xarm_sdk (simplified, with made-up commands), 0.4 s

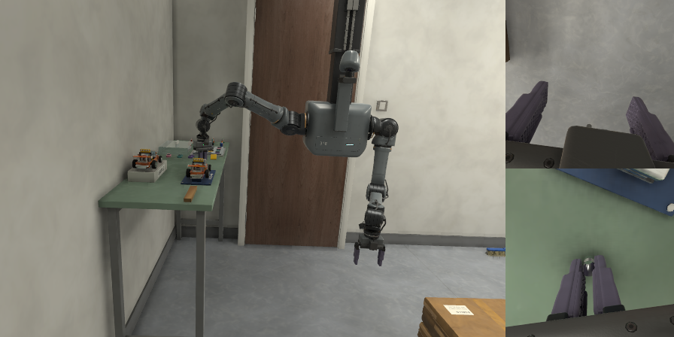R -16 -715 877, 0 0 -100, 56 -83 0, 13. L 450 108 582, 0 0 -100, 0 -100 0, 94. Base. Camera 1813 -384 1325, -97 -3 -25, -4 100 5
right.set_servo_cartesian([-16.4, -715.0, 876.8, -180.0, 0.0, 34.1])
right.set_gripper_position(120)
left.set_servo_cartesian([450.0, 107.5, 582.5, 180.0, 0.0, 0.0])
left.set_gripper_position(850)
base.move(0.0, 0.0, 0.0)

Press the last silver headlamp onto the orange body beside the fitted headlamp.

right.set_servo_cartesian([6.7, -708.2, 938.3, -180.1, 0.2, 27.8])
right.set_gripper_position(4)
left.set_servo_cartesian([450.2, 107.4, 582.5, 180.0, 0.0, 0.0])
